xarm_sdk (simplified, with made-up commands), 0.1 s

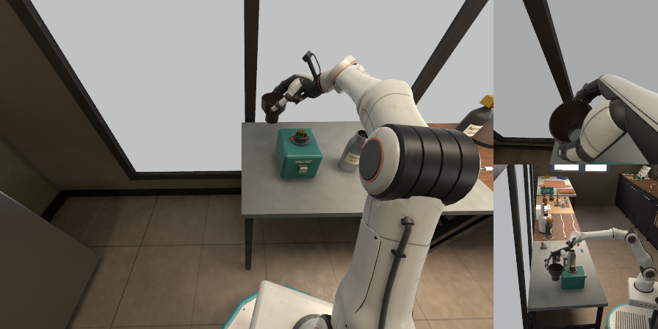R 770 293 241, -10 70 -71, 99 13 -1, 98, tips 21 8 177, 33 127 178, 9 127 178, -14 61 80, -31 59 72. Base. Camera 19 181 633, 66 21 -72, 30 -95 0
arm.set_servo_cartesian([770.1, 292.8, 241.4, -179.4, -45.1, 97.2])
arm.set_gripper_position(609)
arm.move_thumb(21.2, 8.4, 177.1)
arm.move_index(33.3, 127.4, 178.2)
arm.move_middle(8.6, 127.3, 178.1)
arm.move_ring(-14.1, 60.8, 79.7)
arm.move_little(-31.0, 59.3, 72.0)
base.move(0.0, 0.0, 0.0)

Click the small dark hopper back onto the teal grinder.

arm.set_servo_cartesian([741.9, 254.7, 269.7, -178.7, -44.7, 93.7])
arm.set_gripper_position(518)
arm.move_thumb(22.7, 56.4, 170.0)
arm.move_index(31.6, 105.2, 177.9)
arm.move_middle(8.5, 101.6, 174.1)
arm.move_ring(-14.2, 61.8, 79.3)
arm.move_little(-30.2, 58.8, 72.7)
base.move(0.0, -0.1, 0.0)
